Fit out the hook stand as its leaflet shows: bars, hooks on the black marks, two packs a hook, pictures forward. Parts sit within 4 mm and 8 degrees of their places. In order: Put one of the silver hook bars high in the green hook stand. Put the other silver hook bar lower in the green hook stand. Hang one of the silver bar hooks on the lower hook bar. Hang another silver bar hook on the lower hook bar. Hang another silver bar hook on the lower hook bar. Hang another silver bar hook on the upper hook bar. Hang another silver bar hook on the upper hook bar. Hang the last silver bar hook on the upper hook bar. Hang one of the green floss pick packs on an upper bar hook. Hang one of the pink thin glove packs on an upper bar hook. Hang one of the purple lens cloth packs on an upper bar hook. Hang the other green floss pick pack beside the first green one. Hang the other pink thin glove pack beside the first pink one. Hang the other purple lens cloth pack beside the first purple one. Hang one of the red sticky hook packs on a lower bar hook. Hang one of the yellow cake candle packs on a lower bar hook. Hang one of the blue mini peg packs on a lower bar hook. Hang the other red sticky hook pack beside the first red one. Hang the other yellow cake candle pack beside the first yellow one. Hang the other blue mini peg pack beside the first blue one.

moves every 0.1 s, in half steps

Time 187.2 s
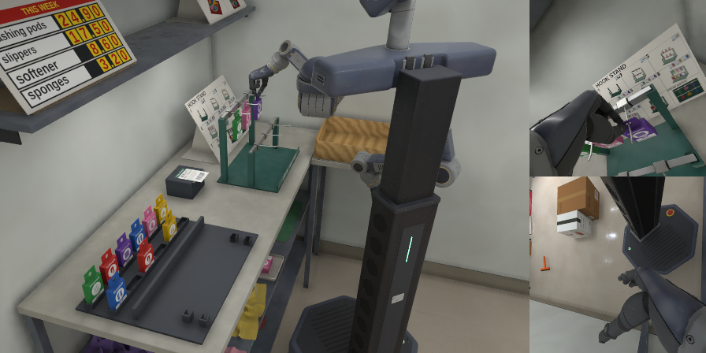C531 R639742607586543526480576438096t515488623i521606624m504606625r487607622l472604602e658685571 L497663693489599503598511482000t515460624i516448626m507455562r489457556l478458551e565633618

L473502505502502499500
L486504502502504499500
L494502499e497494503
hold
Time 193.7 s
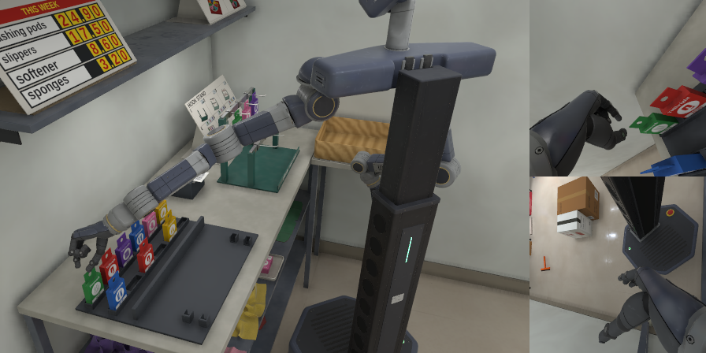C531 R638742606587543526480576438096t515488623i521606624m504606625r487607622l472604602e658685571 L388700467474586455596516475007t515469624i516437626m506457574r490460566l479461559e476644536

hold
L503496503
hold
hold
hold
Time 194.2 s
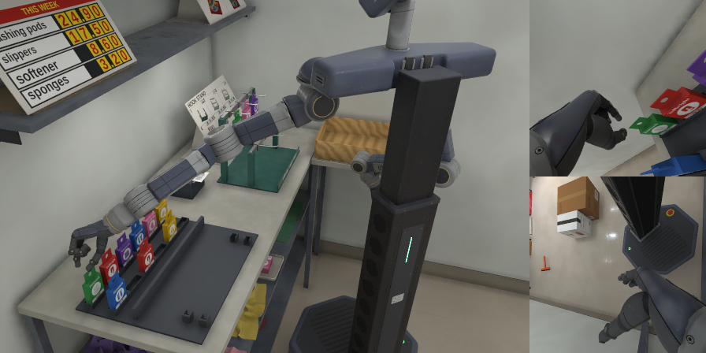C531 R638742606587543526480576438096t515488623i521606624m504606625r487607622l472604602e658685571 L388700468474586455595516475007t515469624i516437626m506457574r490460566l479461559e476644537

L504512499
L504526499
L503530497
L502528499
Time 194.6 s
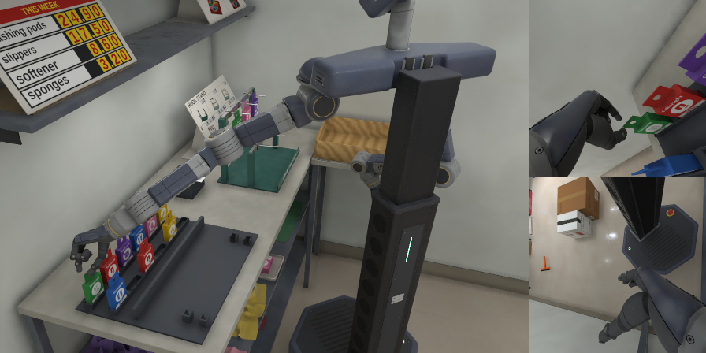C531 R638742606587543526480576438096t515488623i521606624m504606625r487607622l472604602e658685571 L388705467474586456596516475007t515469624i516437626m506457574r490460566l479461559e477646535

L503516500
hold
hold
Lt500496500i500505500
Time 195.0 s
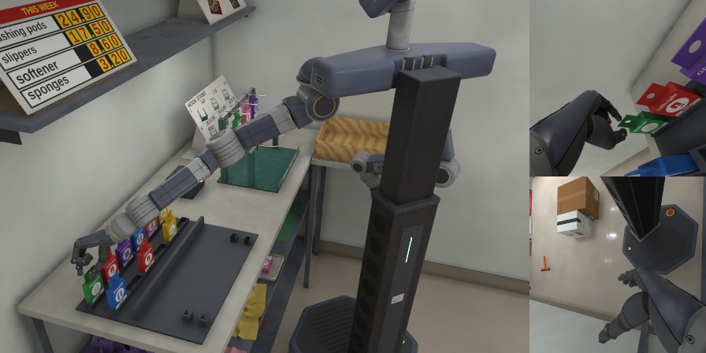C531 R638742606587543526480576438096t515488623i521606624m504606625r487607622l472604602e658685571 L388707467474586455596516475007t515469624i516437626m506457574r490460566l479461559e478647534

hold
Lt500496500i500506500
Lt500496500i501506500
Lt500496500i501506500
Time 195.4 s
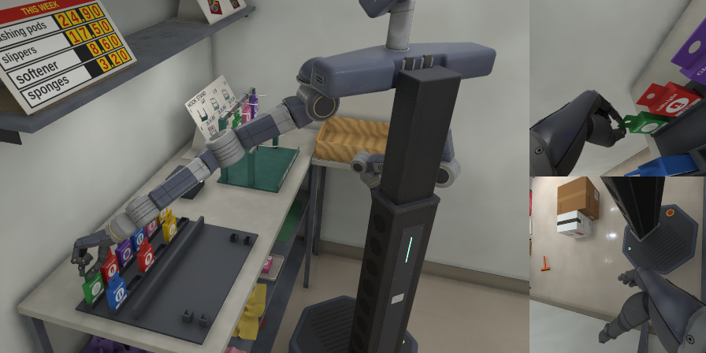C531 R638742606587543526480576438096t515488623i521606624m504606625r487607622l472604602e658685571 L388707467474586455596516475000t515465624i516443626m506457574r490460566l479461559e478647534

Lt500496500i501506499
Lt500496500
Lt500499500
Lt501495498i501506498m500500499r500500499l500499499
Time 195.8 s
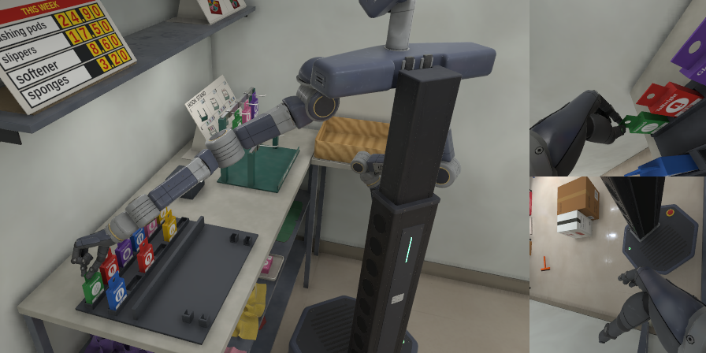C531 R638742606587543526480576438096t515488623i521606624m504606625r487607622l472604602e658685571 L388707467474586455596516475000t515462625i517447626m506457574r490460566l479461559e478647534

Lt501492497i502510497m500500497r500500497l500500497
Ll501500497
L503494500m500500497r500500497l501499497
L503480500t501492497m500500497r500500497l501499497
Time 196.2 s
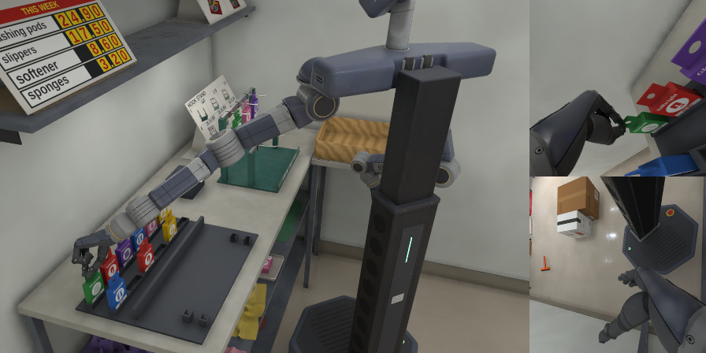C531 R638742606587543526480576438096t515488623i521606624m504606625r487607622l472604602e658685571 L388707467474586455596516475000t515461624i518449626m506456571r490460563l479461556e478646534

L502462499m500500497
L502440499i500508497m500500497r500500497l500500498
L504422499e481470518
L506406498m500500497r500499497l500500498
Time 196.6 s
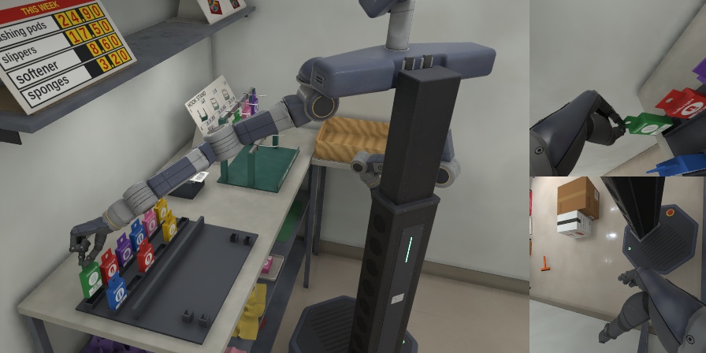C531 R638742606587543526480576438096t515488623i521606624m504606625r487607622l472604602e658685571 L388694467474586456595516475000t515462624i517449625m506456568r490460559l479460554e475643538

L509398495
L521402503t501491497m500500497r500499498l500499498
L535410517e489474543
L554428536e493484563
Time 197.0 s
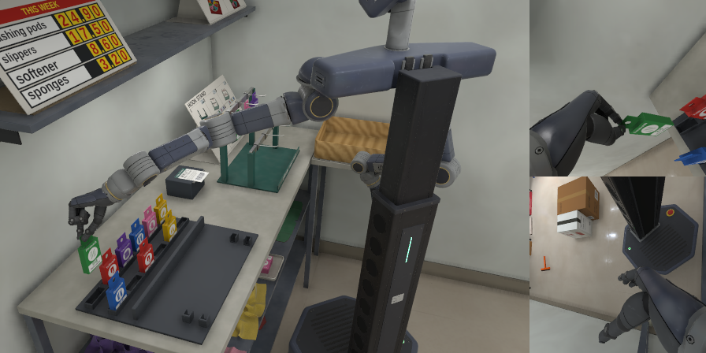C531 R638742606587543526481576438096t515488623i521606624m504606625r487607622l472604602e658685571 L393673469474586455595516475000t515461624i517449625m506456564r490459557l478459551e472636546

L566446554m500499498r500499499l500499499e502500577
L572464568e511510585
L573474575e518510587
L572482578r500498499
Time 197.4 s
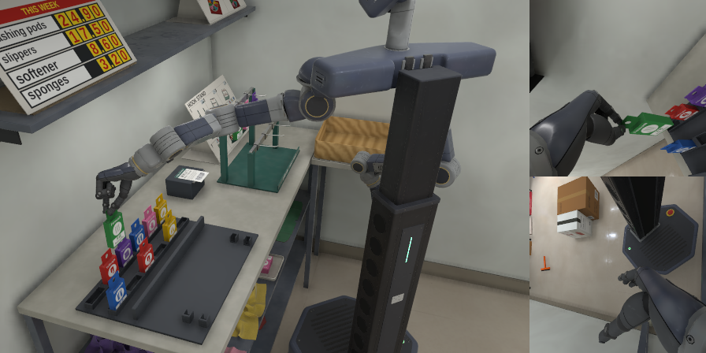C531 R638742606587543526480576438096t515488623i521606624m504606625r487607622l472604602e658685571 L407664483473585455595517475000t515461624i517449625m506455562r490458556l478458551e474637565

L571486579
L569490580e538518580
L568492579e543512579
L568494581e551514577
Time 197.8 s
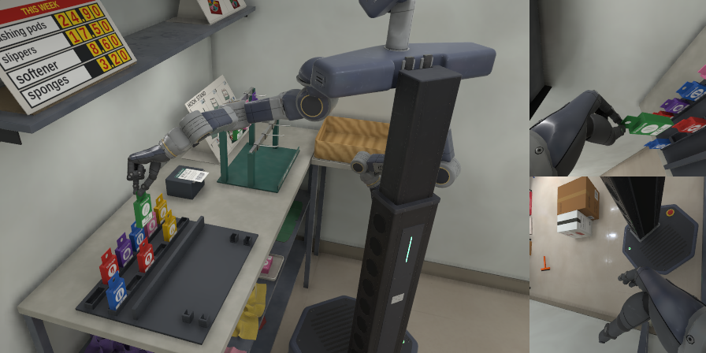C531 R638742606587543526481576438096t515488623i521606624m504606625r487607622l472604602e658685571 L422661501473585455595517475000t515461624i517449625m506455562r490457555l478458550e483641583

L566494583e560516575
L565494584e569516573
L563496585e579514572
L563496585e589512569
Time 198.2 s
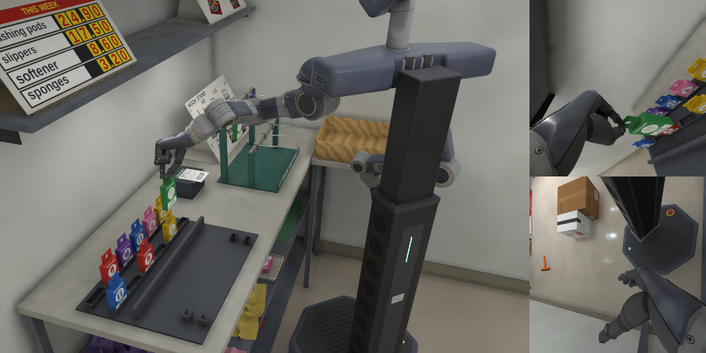C531 R638742606587543526481576438096t515488623i521606624m504606625r487607622l472604602e658685571 L436660520473586455595517475000t515461624i517449625m506455562r490457555l478458550e498645600

L563498585e599510566
L562498587e612508560
L559496586e626506551
L559496586e637502539
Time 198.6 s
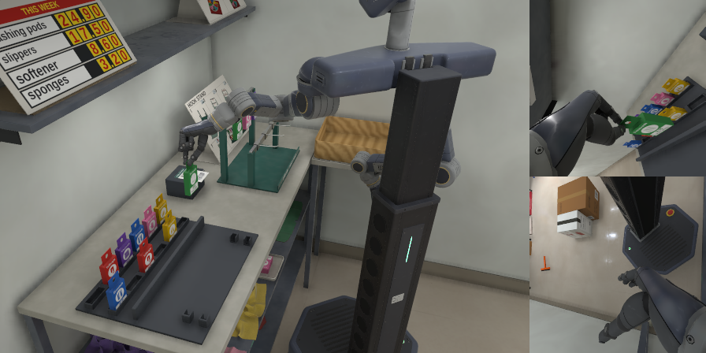C531 R638742606587543526481576438096t515488623i521606624m504606625r487607622l472604602e658685571 L450659540474586455595516475000t515461624i517449625m506455562r490457555l478458550e524647613

L557498588e647498526
L556498589
L554498590
L553498591
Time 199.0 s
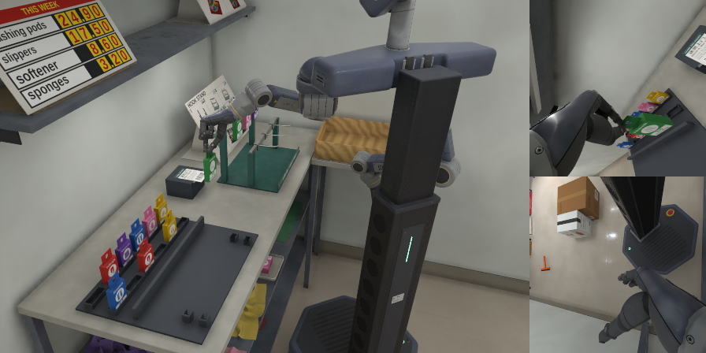C531 R638742606587543526480576438096t515488623i521606624m504606625r487607622l472604602e658685571 L462659560474586455596516475000t515461624i517449625m506455562r490457555l478458550e557646615

L551498590
L550498591
L548500592
L547500594
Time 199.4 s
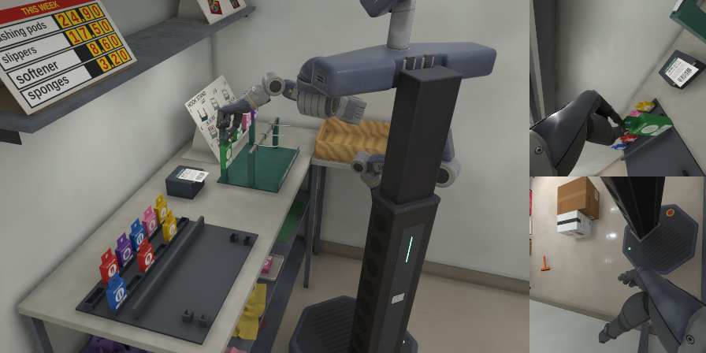C531 R639742606587543526480576438096t515488623i521606624m504606625r487607622l472604602e658685571 L473659581474586455595516475000t515461624i517449625m506455562r490457555l478458550e582645605

L547500594
L546500592e535500471
L544500593e523496481
L541500596e511496491
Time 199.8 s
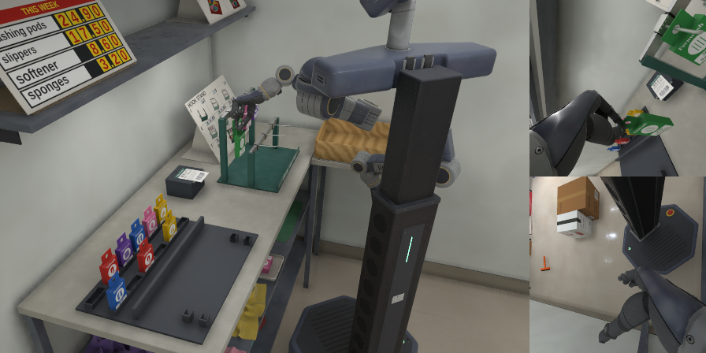C531 R638742606587543526480576438096t515488623i521606624m504606625r487607622l472604602e658685571 L483659599474585455595516475000t515461624i517449625m506455562r490457555l478458550e591646597

L538502596e503496500
L535504596e496492508
L533502595e490488516
L526502590e485486523
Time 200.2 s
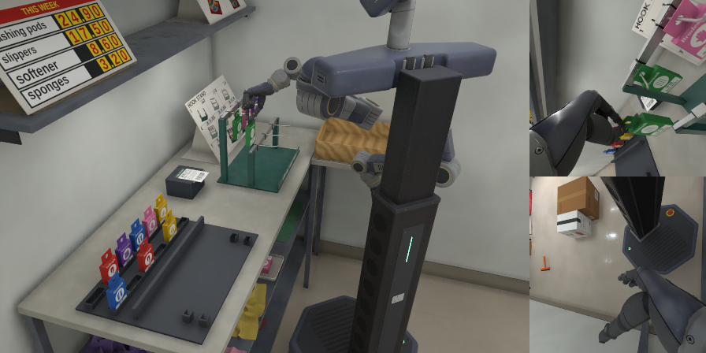C531 R639742607586543526480576438096t515488623i521606624m504606625r487607622l472604602e658685571 L492659624474585455596516475000t515461624i517449625m506455562r490457555l478458550e591644599

L520504580e479488525
L512506561e483490520
L505506540e487490516
L503504519502500499500
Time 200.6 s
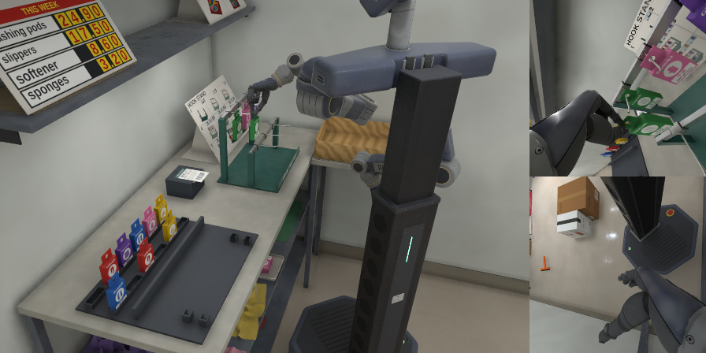C531 R639743607586543526480576438096t515488623i521606624m504606625r487607622l472604602e658685571 L495661639474585455596516475000t515461624i517449625m506455562r490457555l478458550e587642603

hold
hold
hold
hold
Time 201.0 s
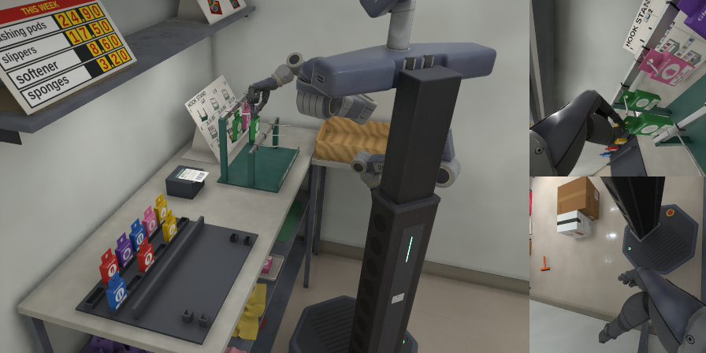C531 R639742606586543526480576438096t515488623i521606624m504606625r487607622l472604602e658685571 L495661640475586455596515475000t515461624i517449625m506455562r490457555l478458550e587642603

L497500497
hold
hold
hold
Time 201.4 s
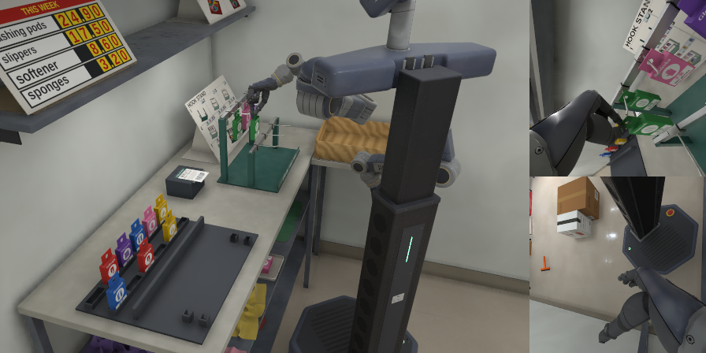C531 R639742607587543526480576438096t515488623i521606624m504606625r487607622l472604602e658685571 L495661640475586455596515475000t515461624i517449625m506455562r490457555l478458550e587642603

L489502499504498502500
L478504502507498502500
L477502504
L480502504
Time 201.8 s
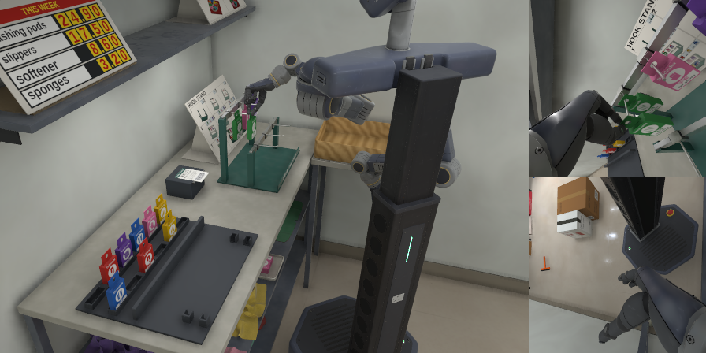C531 R639742606586543526480576438096t515488623i521606624m504606625r487607622l472604602e658685571 L492662640474587457596517477000t515461624i517449625m506455562r490457555l478458550e585642605

L481504503
L478506502
L471504506501500502500t502490497i501507498
L467502507
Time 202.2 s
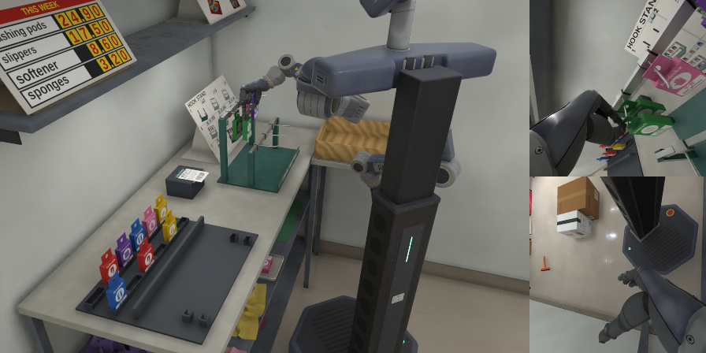C531 R639742607586543526480576438096t515488623i521606624m504606625r487607622l472604602e658685571 L486663642474587458596517477000t515461624i517449626m506455562r490457555l478458550e581643607

L474504506500500497500
L484504503
L494502499
L500500497500500500500
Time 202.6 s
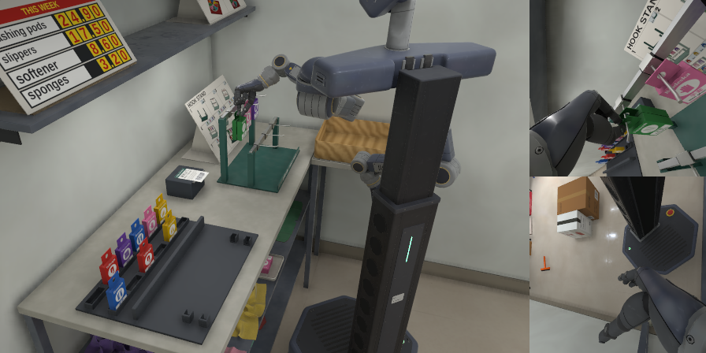C531 R638742607587543526480576438096t515488623i521606624m504606625r487607622l472604602e658685571 L482664643475587457596516477000t515461624i517449625m506455562r490457555l478458550e578642609

hold
hold
hold
Lt502493498i501505498
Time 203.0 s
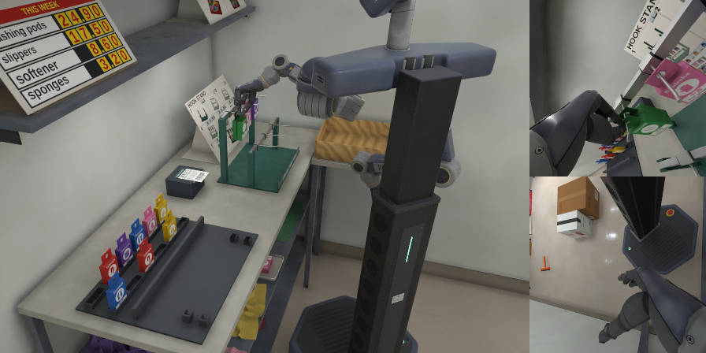C531 R639742606587543526480576438096t515488623i521606624m504606625r487607622l472604602e658685571 L482664643475587457596516477000t515461624i517449625m506455562r490457555l478458550e578642609

L502496499t500498499i500502499
L502490499t500501500i500499500
L500482497t500501500i499497501
L499476496t500502499i499495501e501480507
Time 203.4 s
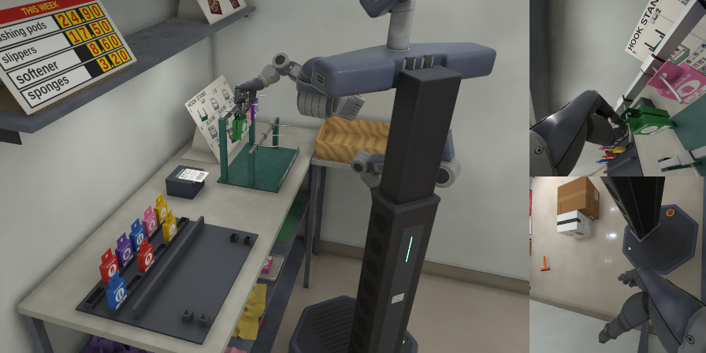C531 R639742607587543526480576438096t515488623i521606624m504606625r487607622l472604602e658685571 L482662643475587457596516477000t515464625i517450625m506455562r490457555l478458550e578641610

L499474496i499494501
L499476493t500502500
L493478485502500499500t500502500i499492500m500501504r500502504l500501503
L485482466t500504501i498486501m500501506r500501503
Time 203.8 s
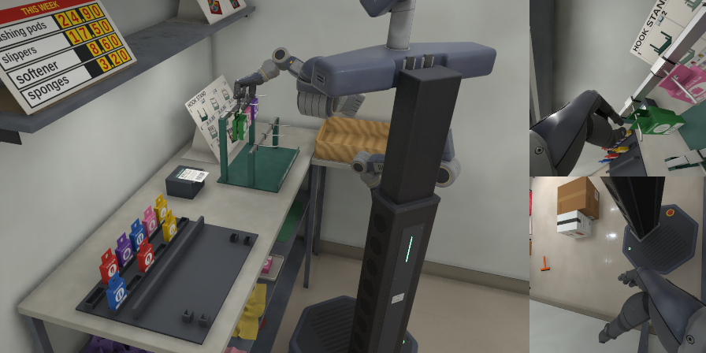C531 R639742606587543526480576438096t515488623i521606624m504606625r487607622l472604602e658685571 L482657642476587457596516477000t515466624i517448626m506455562r490457556l478458550e578637611

L474488446504500499500t500502500i499491499m500500506r500502507l501502506
L464494429506500498500m500500503r500501504l501501503
L457500414509500498500m500500502e500492503
L452506408510500497500m500500502r500500502l500500502e496486508
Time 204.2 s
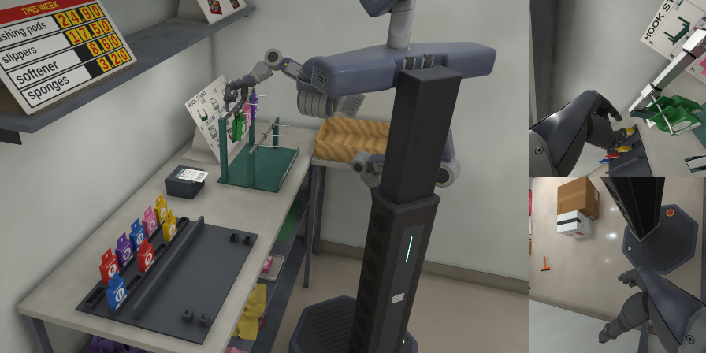C531 R639742607587543526480576438096t515488623i521606624m504606625r487607622l472604602e658685571 L474656627477590462596515478006t515468624i515438625m506456569r490459562l479460556e579637611

L450512409510500497500m500500502
L447518411512500498500m500500502r500500502
L445524413513500497500m500500502r500500502l500500502
L447532414513500497500m500500502e451486525
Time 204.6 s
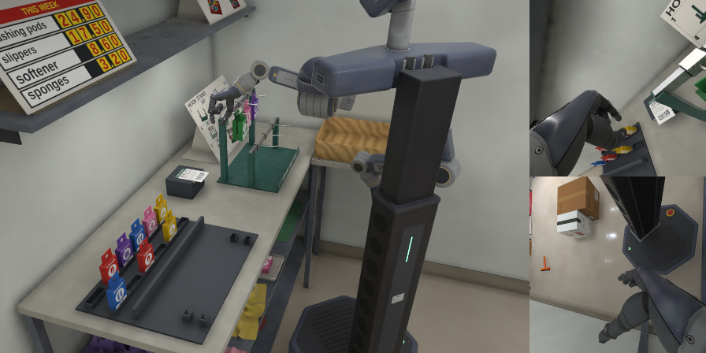C531 R639742606587543526480576438096t515488623i521606624m504606625r487607622l472604602e658685571 L462660608480593470597514479006t515468624i515437625m506456572r490459564l478460558e572634615

L446538417513502497500m500500502e439486527
L445542421513502497500m500500502r500501501
L444544424513500497500
L446546425514500498500
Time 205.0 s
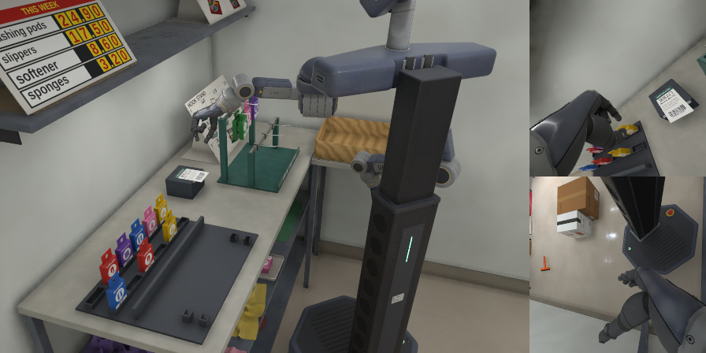C531 R638742606587543526480576438096t515488623i521606624m504606625r487607622l472604602e658685571 L450669591483596480597513480006t515468624i515437625m506456574r490460566l478460559e555633620

L446548425513500497500
L444546427513502497500
L444546427512502498500e394528479
L444546427512500498500e398524471
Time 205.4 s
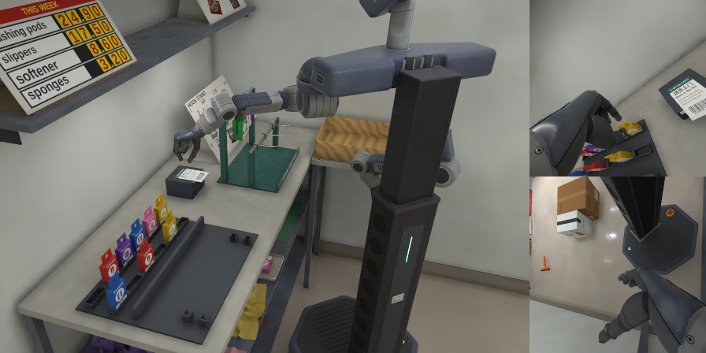C531 R638742606587543526480576438096t515488623i521606624m504606625r487607622l472604602e658685571 L437680575485598489597513480006t515468624i515437625m506456574r490460566l478460559e531640618

L444544427512500498500e400524461
L444540424509500498500e403522453
L444538424509500498500e408518446
L446538423509500498500e413516440
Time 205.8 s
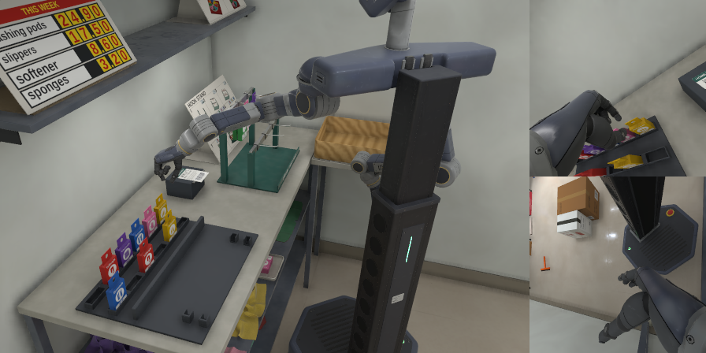C531 R638742606587543526480576438096t515488623i521606624m504606625r487607622l472604602e658685571 L424690559488599497598512481006t515468624i515437625m506456574r490460566l478460559e509645607

L446534423507500499500e419512434
L451530429506500501500e431506435
L457526437506500501500e444504440
L467518452e460504452
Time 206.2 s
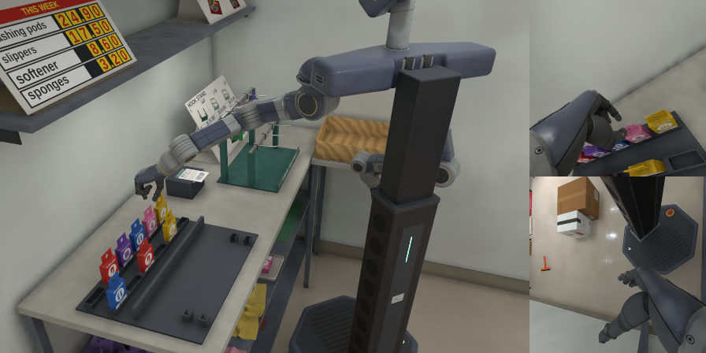C531 R638742606587543526480576438096t515488623i521606624m504606625r487607622l472604602e658685571 L413698543489599502598511482006t515468624i515437625m506456574r490460566l478460559e492646592

L480512467501500502500
L493506485
hold
hold
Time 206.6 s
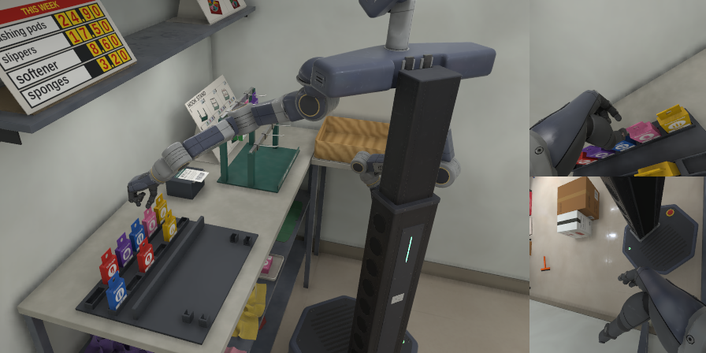C531 R638742606587543526480576438096t515488623i521606624m504606625r487607622l472604602e658685571 L410700539488599503598512482006t515468624i515437625m506456574r490460566l478460559e489647588

hold
hold
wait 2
L504496499
hold
